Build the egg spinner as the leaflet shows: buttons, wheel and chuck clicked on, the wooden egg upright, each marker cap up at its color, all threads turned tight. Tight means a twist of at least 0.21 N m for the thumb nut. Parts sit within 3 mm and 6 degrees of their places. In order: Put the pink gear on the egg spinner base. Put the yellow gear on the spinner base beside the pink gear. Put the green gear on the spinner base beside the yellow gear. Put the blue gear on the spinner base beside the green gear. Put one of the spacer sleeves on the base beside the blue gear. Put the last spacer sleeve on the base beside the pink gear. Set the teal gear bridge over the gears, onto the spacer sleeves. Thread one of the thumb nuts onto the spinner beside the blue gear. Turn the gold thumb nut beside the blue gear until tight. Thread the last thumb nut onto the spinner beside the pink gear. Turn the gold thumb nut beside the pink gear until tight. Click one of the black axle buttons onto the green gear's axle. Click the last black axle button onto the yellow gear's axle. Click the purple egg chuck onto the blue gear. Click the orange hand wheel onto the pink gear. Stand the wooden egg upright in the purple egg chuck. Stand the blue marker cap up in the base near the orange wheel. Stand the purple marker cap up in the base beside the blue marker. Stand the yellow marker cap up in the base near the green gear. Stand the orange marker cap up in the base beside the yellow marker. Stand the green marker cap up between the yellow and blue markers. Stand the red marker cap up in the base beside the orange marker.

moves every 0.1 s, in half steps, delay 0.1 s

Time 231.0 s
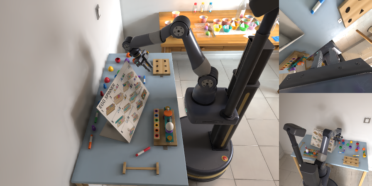C544 R511697513557581485547482586025e550616493

R476508571493560508500
R477518564493562508500
R479534554493562508500
R480550542493560508500
R481566531490560507500
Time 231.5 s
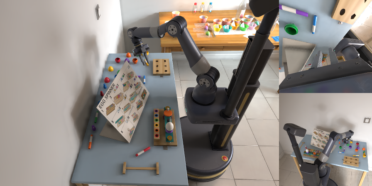C544 R504702531532582452588493546025e549624512

R485576520490556507500
R489572514492548506500
R492558511491536504500
R494540507495520503500
R497524504498510501500
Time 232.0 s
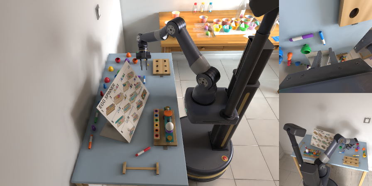C544 R500720537501577436600499501025e550630523

R500510500
hold
hold
hold
R501514497
R501532497
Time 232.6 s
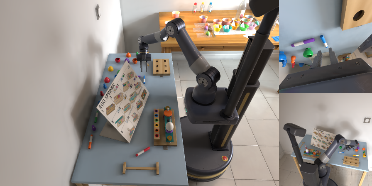C544 R500724538498577436600500496025e550632525

R499550498
R499556498
R502544499
R502524499501500502500
R502510499
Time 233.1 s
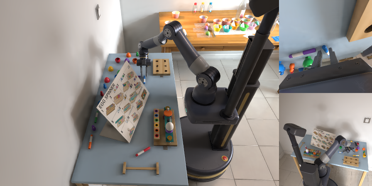C544 R499735537498576436600500496025e546638528

hold
hold
R500498500500500500475
hold
hold
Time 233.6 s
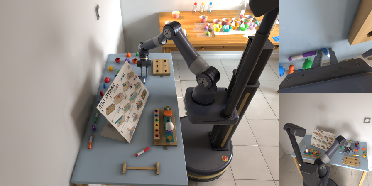C544 R499737538497577436600500496021e546638528

hold
hold
hold
R503488496501498502500
R503476492503496505500
R503456483506494513500
